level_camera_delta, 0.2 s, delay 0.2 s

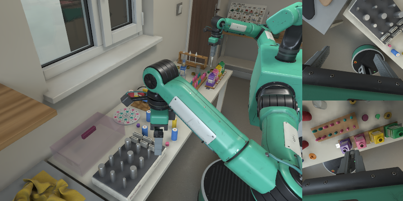R 415 570 1388, -1 100 0, 64 0 77, 11. L 21 468 490, -2 100 -1, 3 1 100, 110. Base. Camera 783, 0 56 83, 100 0 0

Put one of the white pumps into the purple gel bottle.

R502507446499500500497 B500500500
